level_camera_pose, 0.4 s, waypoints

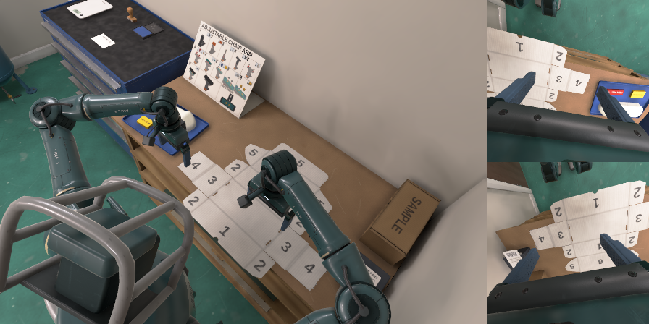R 105 729 376, 0 100 0, -72 0 70, 110. L -175 752 589, 0 100 0, -72 0 70, 110. Base. Camera 1845, 4 80 59, 100 -5 0
R526682344500600500428500570110 L456688397500600500428500570110 B500500500

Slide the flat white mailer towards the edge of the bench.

B511562500
